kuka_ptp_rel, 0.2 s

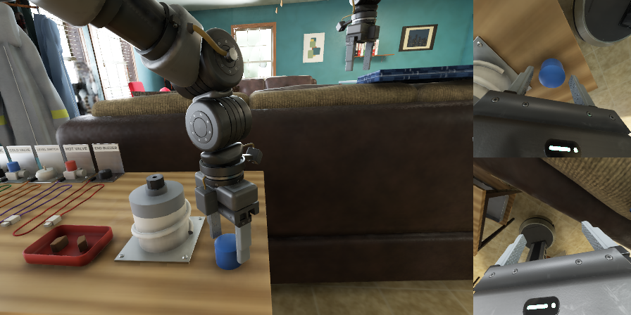R joints 139 39 -131 109 -72 32 152, 487 -334 316, 0 0 -100, 0 -100 0, 110. L joints 97 46 -125 129 -63 -14 -103, 381 308 39, 0 0 -100, -100 3 0, 70. Torso joints 689. Camera 105 500 311, 74 -59 -33, -64 -77 -5

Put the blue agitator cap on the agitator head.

R: PTP_REL {A1 0.05, A2 -0.08, A3 0.02, A4 -0.07, A5 -0.05, A6 0.10, A7 -0.02}
L: PTP_REL {A1 -3.04, A2 0.42, A3 1.95, A4 -1.36, A5 -0.69, A6 -1.29, A7 -1.30}
